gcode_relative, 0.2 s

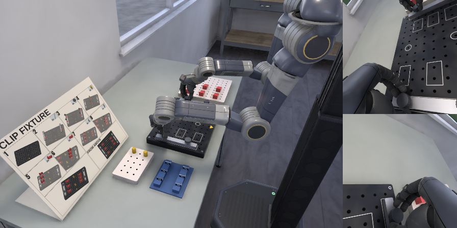R 487 -66 35, -1 0 -100, 77 -63 0, 25, tips 14 26 124, 24 67 125, 6 66 124, -10 43 56, -22 42 51. L 490 236 35, 0 0 -100, -53 85 0, 27, tips 14 -25 124, 24 -68 125, 6 -67 124, -10 -43 56, -22 -42 51. Base. Camera 195 962 709, 28 -76 -59, -94 -35 1

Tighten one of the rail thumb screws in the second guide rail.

T1 G91 G1 X-0.2 Y0.5 Z0.2 A0.4 B0.3 C23.2 S26.2
T1 M100 (thumb) 0.2 -1.0 0.0
T1 M100 (middle) 0.0 0.9 0.0
T1 M100 (ring) 0.1 -0.3 1.6
T1 M100 (little) -0.3 -1.0 2.0
T2 G91 G1 X0.3 Y-0.5 Z-0.2 A0.0 B0.1 C22.8 S28.4
T2 M100 (middle) 0.0 -2.1 1.0
T2 M100 (ring) 0.0 0.3 3.4
T2 M100 (little) -0.1 0.2 3.2
